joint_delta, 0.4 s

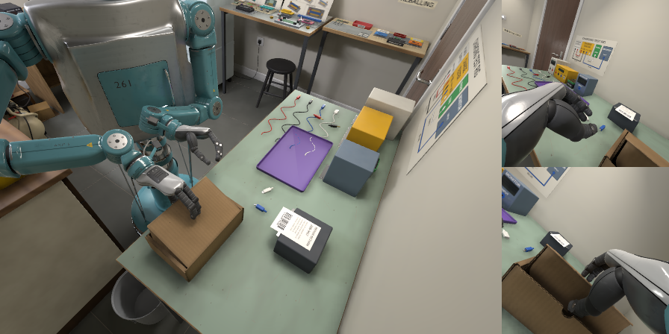R joints 76 34 -96 113 3 -57 83, 532 -34 102, 41 18 -89, 82 36 45, 52, tips 15 13 124, 21 80 125, 4 79 125. L joints 16 3 -62 114 -72 -109 136, 422 96 123, 91 2 -41, -4 -99 -13, 16, tips 15 -31 124, 21 -63 125, 4 -62 125. Torso joints 329. Base. Camera 876 -109 644, -53 41 -74, 55 83 7

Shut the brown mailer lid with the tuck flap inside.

R492501498499480502509497t501502500i500498500m500499500 L501500500500500500499501t500501500i500500500m500500500 B500500500
